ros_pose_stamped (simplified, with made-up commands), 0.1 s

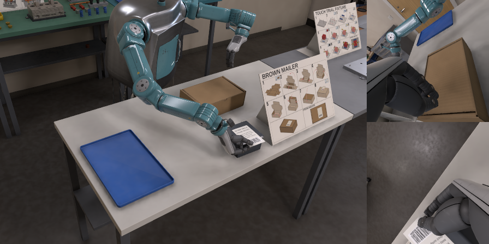R 732 -393 79, 68 71 -20, 10 -35 -93, 0, tips 16 44 124, 16 54 124, 6 46 66. L 483 0 169, 1 -8 -100, -5 100 -8, 0, tips 15 -41 124, 22 -50 125, 4 -49 125. Base. Camera 920 -1398 905, -34 72 -60, 88 46 6
right_pose: {position: {x: 0.7315, y: -0.3933, z: 0.0785}, orientation: {x: -0.755, y: 0.171, z: -0.325, w: 0.544}}
right_gripper: {position: 0.0000}
right_thumb: {thumb_x: 0.0160, thumb_y: 0.0440, thumb_z: 0.1236}
right_index: {index_x: 0.0165, index_y: 0.0536, index_z: 0.1245}
right_middle: {middle_x: 0.0062, middle_y: 0.0458, middle_z: 0.0663}
left_pose: {position: {x: 0.4834, y: -0.0001, z: 0.1688}, orientation: {x: -0.026, y: 0.999, z: -0.042, w: 0.002}}
left_gripper: {position: 0.0000}
left_thumb: {thumb_x: 0.0145, thumb_y: -0.0407, thumb_z: 0.1236}
left_index: {index_x: 0.0216, index_y: -0.0503, index_z: 0.1254}
left_middle: {middle_x: 0.0038, middle_y: -0.0489, middle_z: 0.1249}
base: {forward: 0.0000, left: 0.0000, turn_left: 0.000}

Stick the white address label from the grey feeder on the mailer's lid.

right_pose: {position: {x: 0.7315, y: -0.3933, z: 0.0779}, orientation: {x: -0.755, y: 0.172, z: -0.327, w: 0.542}}
right_gripper: {position: 0.0004}
right_thumb: {thumb_x: 0.0181, thumb_y: 0.0710, thumb_z: 0.1096}
right_index: {index_x: 0.0215, index_y: 0.0286, index_z: 0.1114}
right_middle: {middle_x: 0.0062, middle_y: 0.0456, middle_z: 0.0640}
left_pose: {position: {x: 0.4833, y: 0.0000, z: 0.1686}, orientation: {x: -0.026, y: 0.999, z: -0.043, w: 0.002}}
left_thumb: {thumb_x: 0.0148, thumb_y: -0.0432, thumb_z: 0.1228}
left_index: {index_x: 0.0203, index_y: -0.0478, index_z: 0.1252}
left_middle: {middle_x: 0.0039, middle_y: -0.0492, middle_z: 0.1249}
base: {forward: 0.0000, left: -0.0001, turn_left: 0.000}
